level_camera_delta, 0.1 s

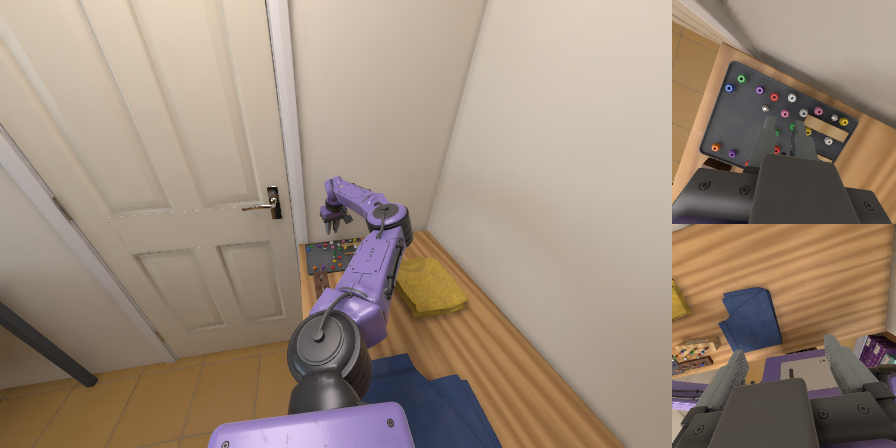R 299 139 -11, 0 100 0, 10 0 -99, 94. L -18 529 769, -9 98 20, 90 0 43, 22. Base. Head 84 33. Camera 636, 0 55 84, 100 0 0

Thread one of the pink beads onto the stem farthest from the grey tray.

R501500500 L503535486500477500500 B500500500
